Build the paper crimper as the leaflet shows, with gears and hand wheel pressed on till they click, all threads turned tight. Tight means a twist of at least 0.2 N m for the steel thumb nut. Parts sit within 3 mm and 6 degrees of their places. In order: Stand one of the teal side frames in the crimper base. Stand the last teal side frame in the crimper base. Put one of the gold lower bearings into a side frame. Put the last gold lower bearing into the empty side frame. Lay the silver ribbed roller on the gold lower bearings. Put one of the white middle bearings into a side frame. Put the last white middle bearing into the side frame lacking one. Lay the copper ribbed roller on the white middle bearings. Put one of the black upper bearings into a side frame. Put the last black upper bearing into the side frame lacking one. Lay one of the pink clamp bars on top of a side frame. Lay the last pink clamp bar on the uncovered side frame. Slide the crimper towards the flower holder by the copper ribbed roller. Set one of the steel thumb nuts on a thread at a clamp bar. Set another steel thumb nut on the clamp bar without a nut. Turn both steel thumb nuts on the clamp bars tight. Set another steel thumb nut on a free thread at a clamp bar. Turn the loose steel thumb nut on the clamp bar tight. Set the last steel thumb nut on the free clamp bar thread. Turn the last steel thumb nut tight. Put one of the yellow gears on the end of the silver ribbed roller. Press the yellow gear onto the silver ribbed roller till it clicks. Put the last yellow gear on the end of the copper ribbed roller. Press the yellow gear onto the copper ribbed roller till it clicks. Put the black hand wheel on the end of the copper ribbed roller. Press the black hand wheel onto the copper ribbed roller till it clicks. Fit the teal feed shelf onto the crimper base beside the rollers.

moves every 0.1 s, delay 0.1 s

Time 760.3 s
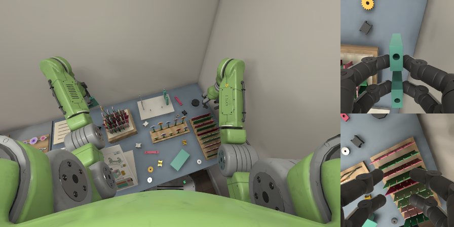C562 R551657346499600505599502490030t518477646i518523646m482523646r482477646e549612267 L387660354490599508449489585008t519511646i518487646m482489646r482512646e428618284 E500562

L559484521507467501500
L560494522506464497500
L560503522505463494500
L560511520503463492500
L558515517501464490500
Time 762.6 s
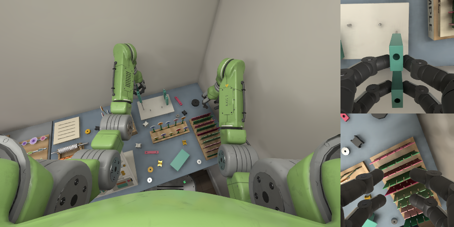C562 R551657346499600505599502490030t518477646i518523646m482523646r482477646e549612267 L450665373500600501403500475008t519511646i518487646m482489646r482512646e450621298 E500562

L500510500
L499508499
hold
hold
hold
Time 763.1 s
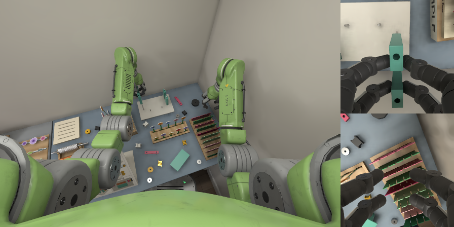C562 R551657346499600505599502490030t518477646i518523646m482523646r482477646e549612267 L450669373500600501403501475008t519511646i518487646m482489646r482512646e449622297 E500562

L501501499
L501503499500499501500
L500503499
L500502499
L500501499
L500501498
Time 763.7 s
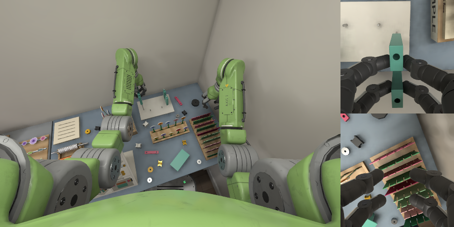C562 R551657346499600505599502490030t518477646i518523646m482523646r482477646e548612267 L450671373500600500403500474008t519511646i518487646m482489646r482512646e450623297 E500562

hold
hold
hold
L500506499500501500500
L500514500
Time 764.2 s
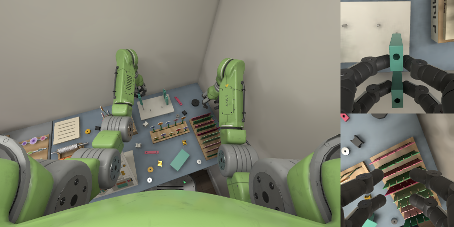C562 R551657346499600505599502490030t518477646i518523646m482523646r482477646e548612267 L450672373499600500403500475008t519511646i518487646m482489646r482512646e449624297 E500562

L500520499t500479489i500531482m500530483
L500521499
L500522499
L500522499
L500521498
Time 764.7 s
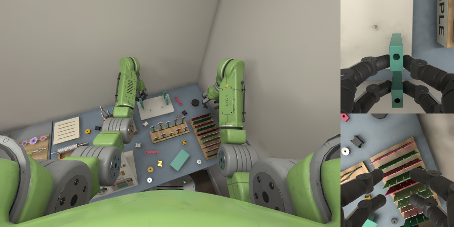C562 R551657346499600505599502490030t518477646i518523646m482523646r482477646e549612267 L450683374500600500403500475007t519511646i518487646m482489646r482512646e450626296 E500562

L500520499
L500515499
L500510499
L500504498
L500500499
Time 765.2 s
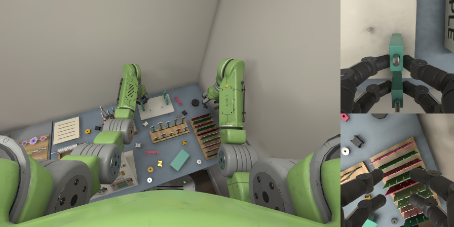C562 R551657346499600505599502490030t518477646i518523646m482523646r482477646e548612267 L450692374500600500403500475007t519511646i518487646m482489646r482512646e450627296 E500562

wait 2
Lt500484492i500524487m500523488r500477488
Lt500494498i500509497m500508497r500492497
Lt500501500i500499500m500499500r500501500
Lt500501500i500499500m500499500r500501500
Lt500502500i500499500m500499500r500501500
Lt500502500i500498500m500498500r500502500
Lt500506500i500495500m500494500r500505500
Lt500510500i500490500m500490500r500510500
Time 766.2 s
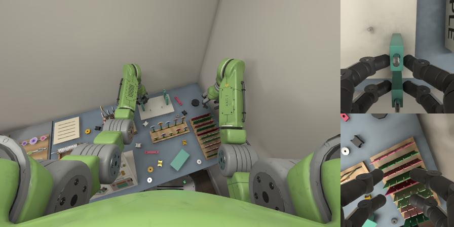C562 R551657346499600505599502490030t518477646i518523646m482523646r482477646e548612267 L450692374500600500403500475014t519514647i518484646m482485647r482515646e449627296 E500562

Lt500508500i500493500m500492500r500507500
Li500496500
hold
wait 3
L500498499
L500490499
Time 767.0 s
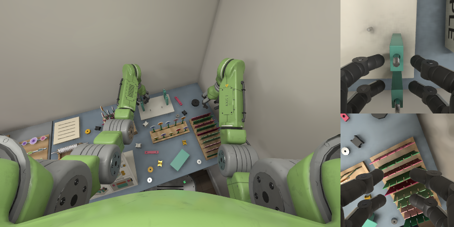C562 R551657346499600505599502490030t518477646i518523646m482523646r482477646e548612267 L450692374500600500403500475031t519523647i518476646m482477647r482523646e449627296 E500562

L500480498500501500500
L502470496499505500500
L506465491499511500500
L518463480499523501500
L530466467499536501500
